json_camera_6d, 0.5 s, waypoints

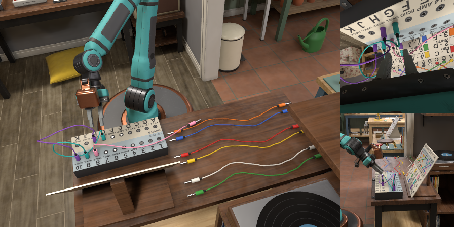R -270 36 1054, 13 99 3, 99 -13 4, 26. Camera 1726, -6 -67 -74
{"arm": {"position": [-0.270, 0.036, 1.054], "rotation": [-0.043, -0.028, 0.999, 0.990, -0.135, 0.039], "gripper": 0.026}}

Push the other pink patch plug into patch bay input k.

{"arm": {"position": [-0.148, -0.028, 1.031], "rotation": [0.302, -0.425, 0.853, 0.952, 0.185, -0.245], "gripper": 0.025}}
